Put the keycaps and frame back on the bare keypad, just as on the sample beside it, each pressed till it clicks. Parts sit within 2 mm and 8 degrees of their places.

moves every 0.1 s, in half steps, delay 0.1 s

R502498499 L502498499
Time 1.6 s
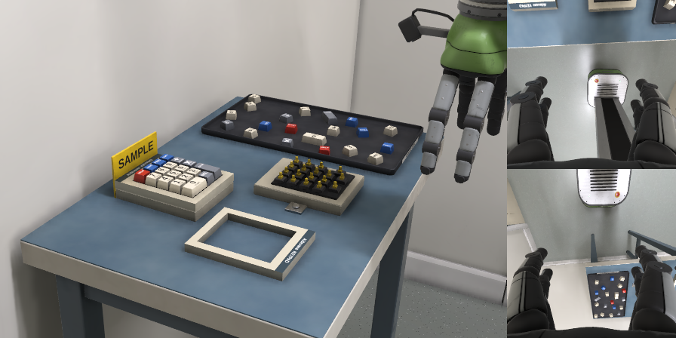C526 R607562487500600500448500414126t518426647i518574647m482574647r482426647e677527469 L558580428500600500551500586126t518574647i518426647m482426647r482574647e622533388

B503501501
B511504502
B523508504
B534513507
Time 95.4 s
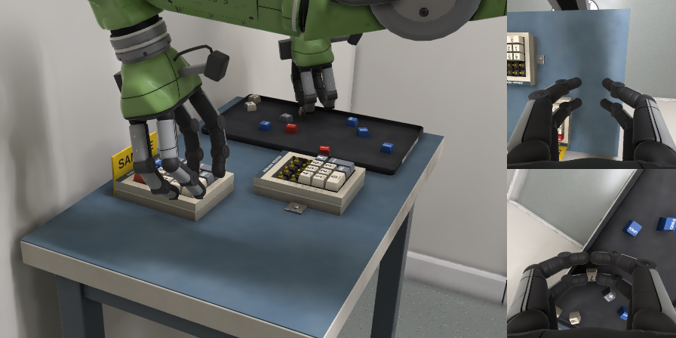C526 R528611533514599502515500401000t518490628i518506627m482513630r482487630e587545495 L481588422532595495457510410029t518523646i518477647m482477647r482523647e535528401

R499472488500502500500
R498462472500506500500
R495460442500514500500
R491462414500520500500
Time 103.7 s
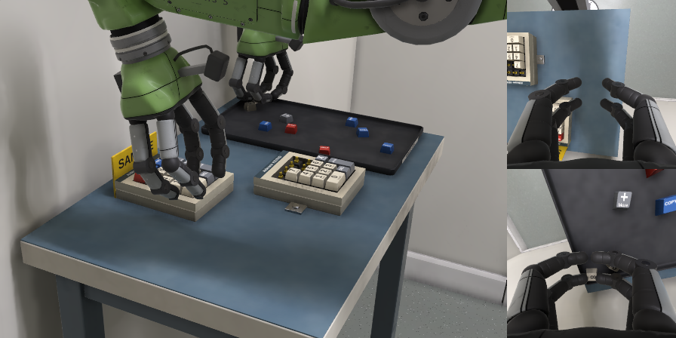C526 R505611544504600498436500423003t518488628i518507628m482513631r482487631e568534507 L481588422532595495457510410030t518523646i518477647m482477647r482523647e535529401

R502486498500502500500
R503474487500506500500m500494497r500506497
R505464470500512500500t500501500i500499499m500493496r500507496
R509460441500524500500i500498499m500492496r500508496
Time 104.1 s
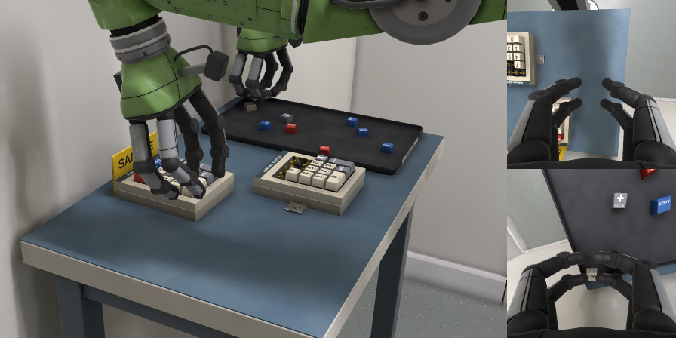C526 R505608542504600497433500425003t518488628i518507628m482513631r482487631e570536505 L481589422532595495457510410030t518523646i518477647m482477647r482523647e535529401

R511464413500536500500t500502499i500497498m500491495r500509495
R514472392500546500500i500498499
R514476382498550500500
R513482378498552500500
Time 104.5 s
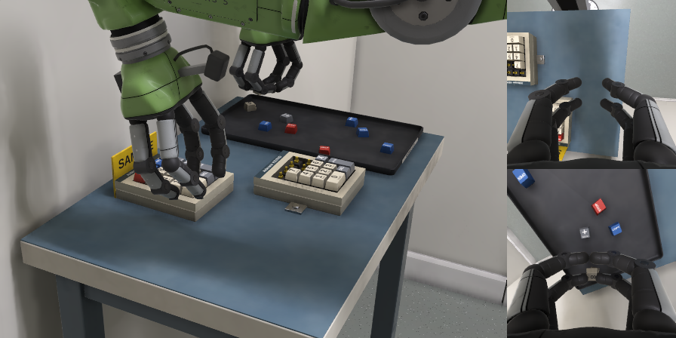C526 R507601521502600497414500450000t518490628i518505627m482513631r482487631e578544494 L481588421532595495457510410030t518523646i518477647m482477647r482523647e535529401

R511486378498554498500
R512492380498554498500
R512494380498552498500
R514496380498552500500
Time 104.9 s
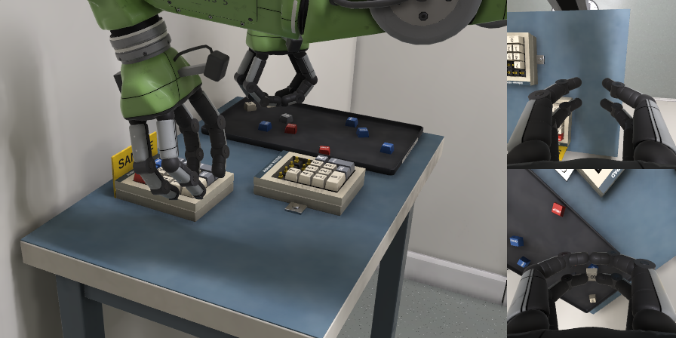C526 R509599499501600496402500481000t518490628i518505627m482513631r482487631e584548484 L481588421532595495457510410030t518523646i518477647m482477647r482523647e535529401

R514496382500554500500
R513500384500554500500
R513504386498552500500
R512506399498546500500
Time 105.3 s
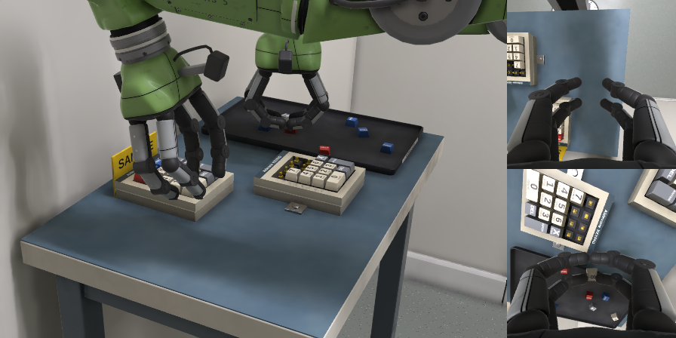C526 R511598475499600497402500519000t518490628i518505627m482513631r482487631e588551476 L481588421532595495457510410030t518523646i518477647m482477647r482523647e535529401

R510508418498538500500
R507510439498530500500
R507512459498522500500
R504508481
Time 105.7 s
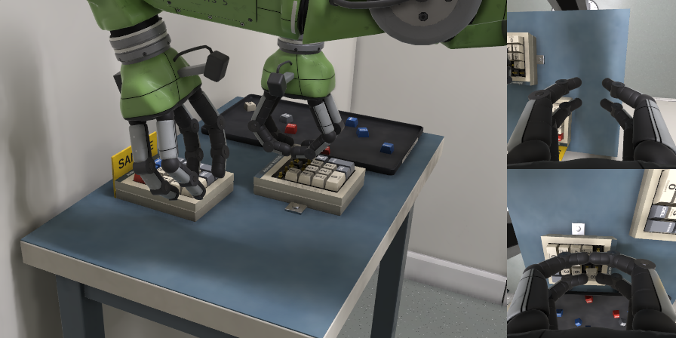C526 R513601458498600497410500544000t518490628i518505627m482513631r482487631e589552472 L481589421532595495457510410030t518523646i518477647m482477647r482523647e535529401

R505502493
hold
R502498502
hold
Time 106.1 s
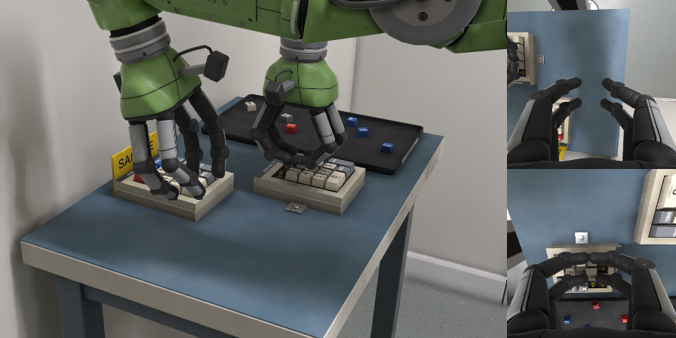C526 R513601457498600496411500545000t518490628i518505627m482513631r482487631e589552472 L481588421532595495457510410030t518523646i518477647m482477647r482523647e535529401

hold
hold
R503500503
hold
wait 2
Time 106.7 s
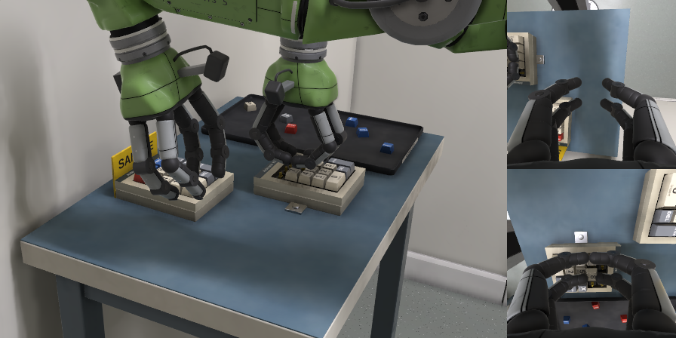C526 R513601457498600496411500545000t518490628i518505627m482513631r482487631e589552472 L481588421532595495457510410030t518523646i518477647m482477647r482523647e535529401

R502508500
R502516500
R502512500
R502504502
hold
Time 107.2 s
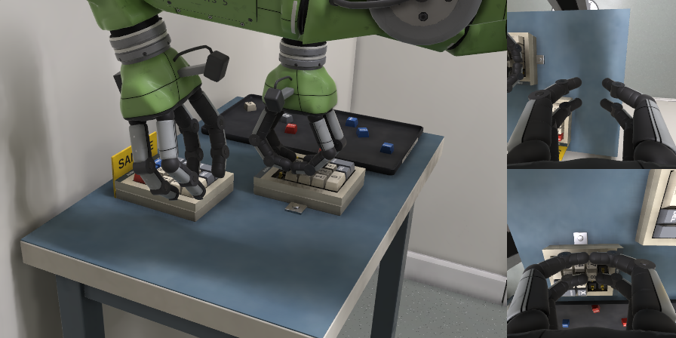C526 R513604457498600496411500545000t518490628i518505627m482513631r482487631e590553472 L481589421532595495457510410030t518523646i518477647m482477647r482523647e535529401

hold
hold
R502500500
R502502500t500498501i500503501m500495496r500505497
Rt500493502i500510503m500501498r500498499
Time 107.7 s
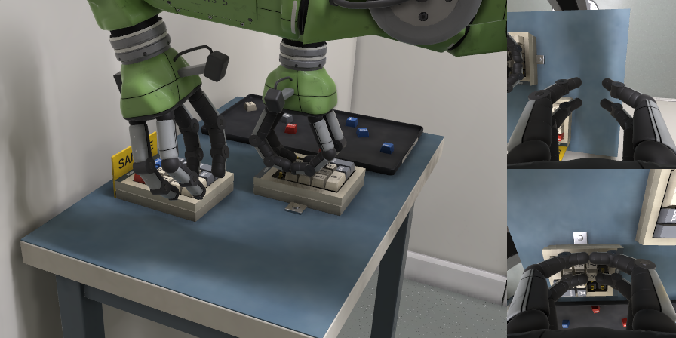C526 R513604457498600496411500545000t518490628i518505627m482513631r482487631e590553472 L481588421532595495457510410030t518523646i518477647m482477647r482523647e535529401

Rt500491503i500514504m500506500r500494500
R502498502t500492502i500512503m500507500r500493500
R501494504i500508502m500506501
R499488515500496500500
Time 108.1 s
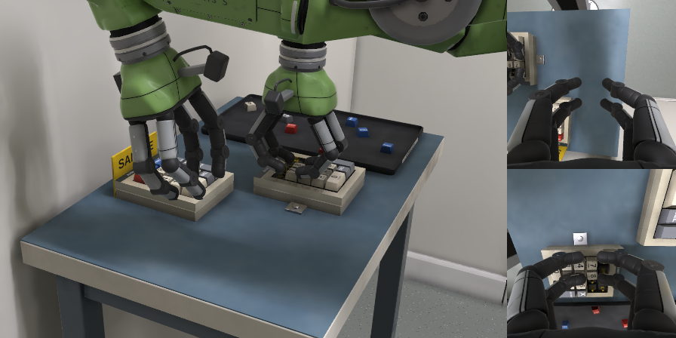C526 R513604458498600496411500545022t518481630i518518630m482519630r482481630e590553472 L481588421532595495457510410030t518523646i518477647m482477647r482523647e535529401

R497480531498490500500
R494480555498482500500
R491482578498476500500
R488488601500468500500
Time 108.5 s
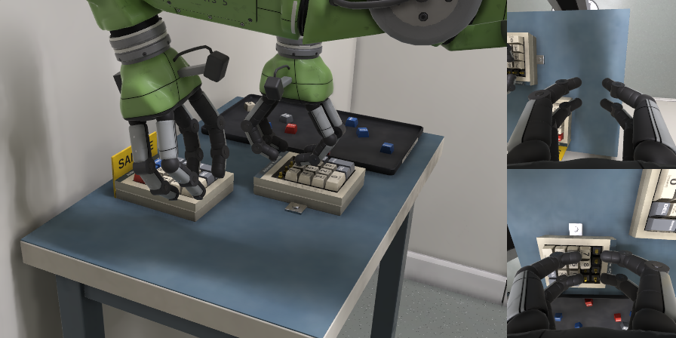C526 R511601465498600495407500537024t518480630i518520631m482520630r482480630e588552475 L481588421532595496457511410030t518523646i518477647m482477647r482523647e535529401

R484490617498462500500
R481494623498458500500
R481498625498458500500
R483502625500458500500
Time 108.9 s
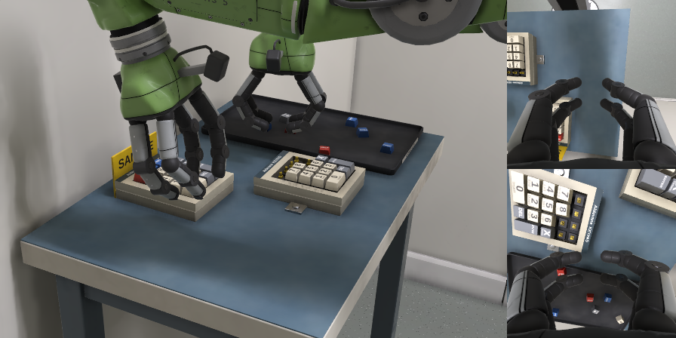C526 R507600489500600493401500510024t518480630i518520631m482520630r482480630e582549484 L481588421532595495457510410030t518523646i518477647m482477647r482523647e535529401

R483506625500458500500
R483510625500458502500
R483514623500460502500
R486518608500464500500
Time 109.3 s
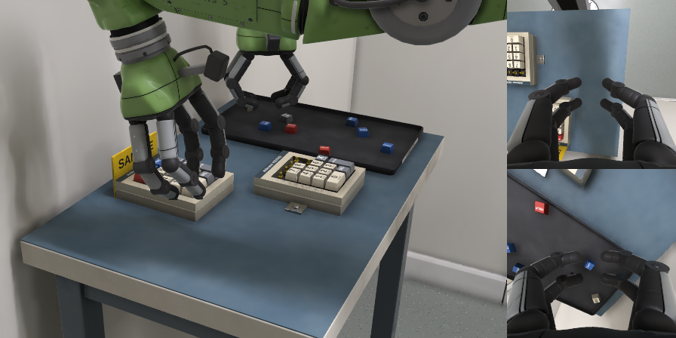C526 R504601515502600492402500481024t518480630i518520631m482520630r482480630e574542495 L481588421532595495457510410030t518523646i518477647m482477647r482523647e535529401

R488522589500470500500
R493526561500480502500
R496526536500488502500
R499518515
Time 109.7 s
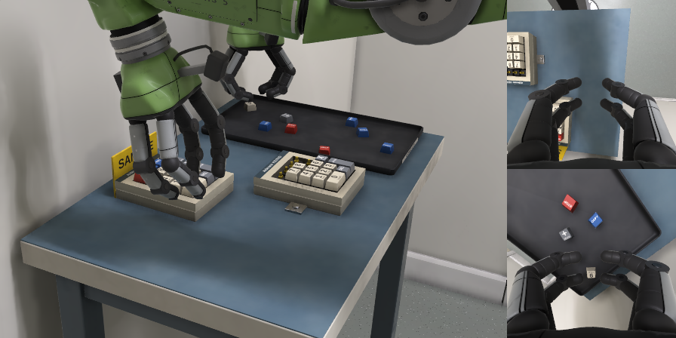C526 R501607532503600491407500463024t518480630i518520631m482520630r482480630e568535503 L481589422532595495457510410030t518523646i518477647m482477647r482523647e535529401

hold
hold
hold
hold
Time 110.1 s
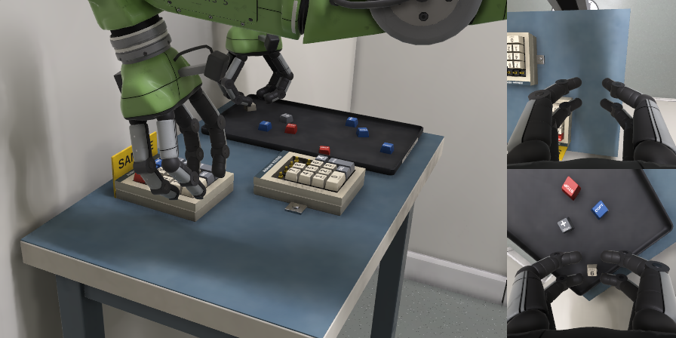C526 R501608533503600491408500462024t518480630i518520631m482520630r482480630e567535504 L481588421532595495457510410030t518523646i518477647m482477647r482523647e535529401

hold
R503498497
hold
hold
hold
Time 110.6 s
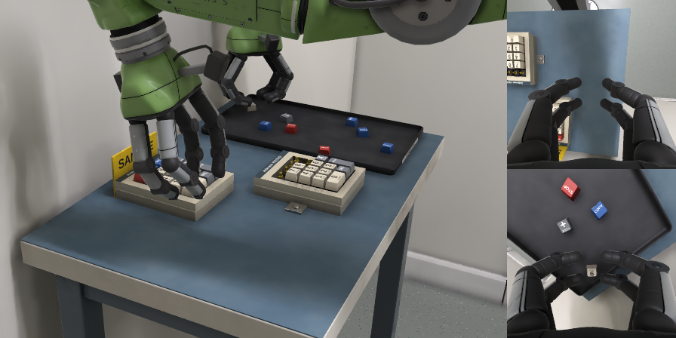C526 R501608533503600492408500462024t518480630i518520631m482520630r482480630e567535504 L481588422532595495457510410030t518523646i518477647m482477647r482523647e535529401

R502510498t500506500i500495500m500495500r500505500
R503520497
R503516497t500506500i500495500
R502504500t500503500i500495500m500495500r500505500
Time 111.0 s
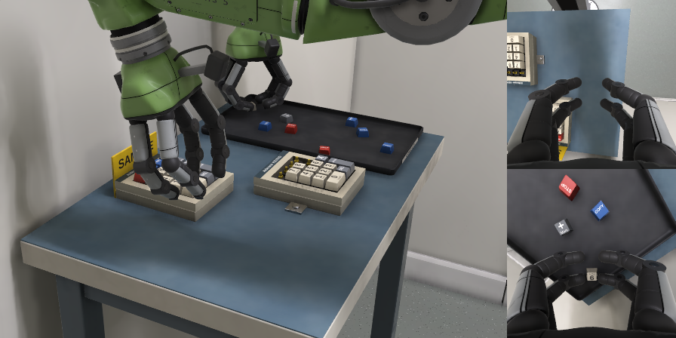C526 R501611533503600491408500462014t518486630i518516631m482516630r482484630e567535504 L481588422532595495457510410030t518523646i518477647m482477647r482523647e535529401

Rt500502500i500495500m500495500r500505500
Rt500502500r500505500
Rt500498500i500499500m500499500r500501500
Rt500500499i500497498m500496498r500504498
Rt500502498i500495497m500494496r500506496
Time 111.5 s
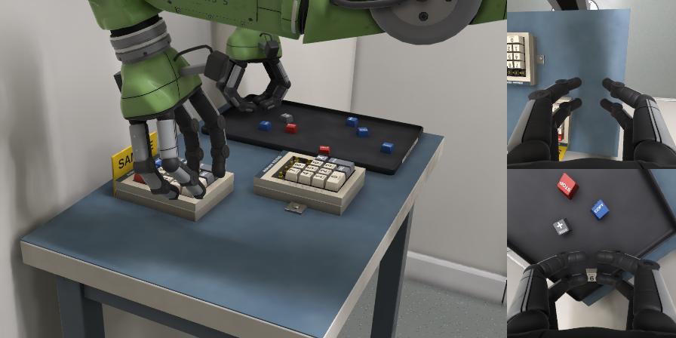C526 R501611533503600492408500462008t518487630i518511630m482513631r482487631e567535504 L481588421532595495457510410030t518523646i518477647m482477647r482523647e535529401

Rt500503498i500495497
Rm500493496r500507496
Rt500501499i500497498m500492496r500508496
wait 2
R502492500t500501500
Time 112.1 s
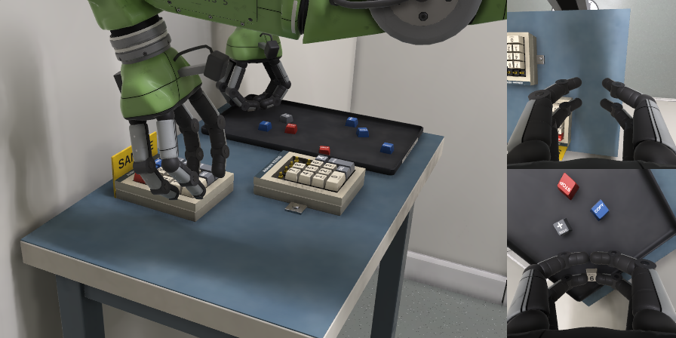C526 R501611533503600492408500462000t518490628i518505627m482513631r482487631e567535504 L481588422532595495457510410030t518523646i518477647m482477647r482523647e535529401

R503486497500498500500
R506472488502496500500
R510462473502492500500
R519458448500486500500
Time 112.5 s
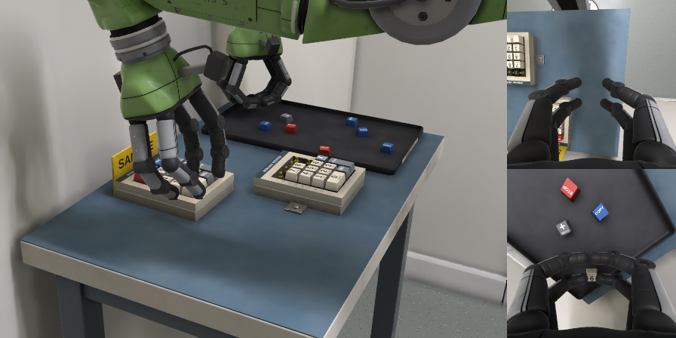C526 R501608531504600492408500460000t518490628i518505627m482513631r482487631e569537501 L481589422532595495457510410030t518523646i518477647m482477647r482523647e535529401

R525462422498478500500
R531468403500472500500
R533476392500470498500
R536482387500468498500 L502498500
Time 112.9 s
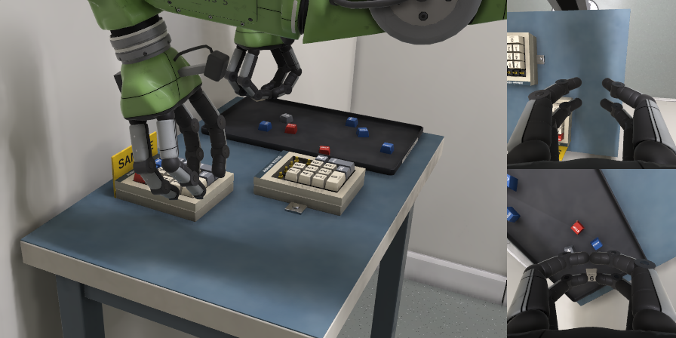C526 R506600515504600493416500446000t518490628i518505627m482513631r482487631e577544491 L481588422532595495457510410030t518523646i518477647m482477647r482523647e535529401

R536488387500468498500
R536492387498466498500
R534496388498466498500
R534498390498466498500
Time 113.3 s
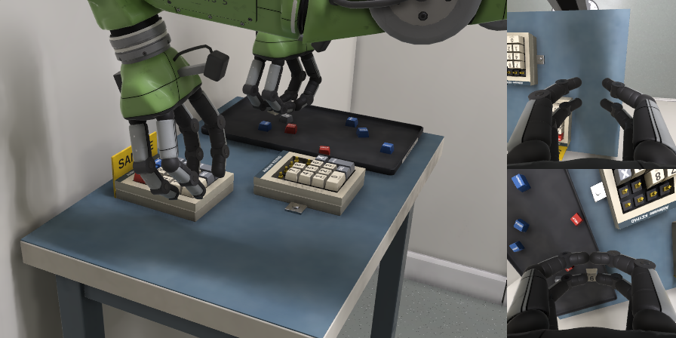C526 R513598492506600495431500428000t518490628i518505627m482513631r482487631e586548482 L481588421532595495457510410030t518523646i518477647m482477647r482523647e535529401

R535502392500468498500
R531506403498472500500
R524508418498476500500
R519512440498482498500
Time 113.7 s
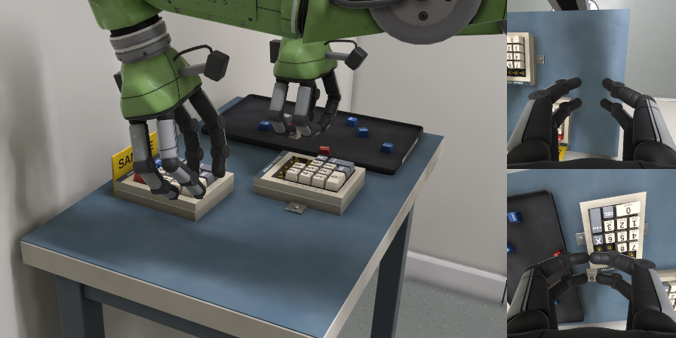C526 R519599471507600496448500415000t518490628i518505627m482513631r482487631e592550475 L481588421532595495457510410030t518523646i518477647m482477647r482523647e535529401

R513512460500488498500
R508510482
R505502495498498500500
hold
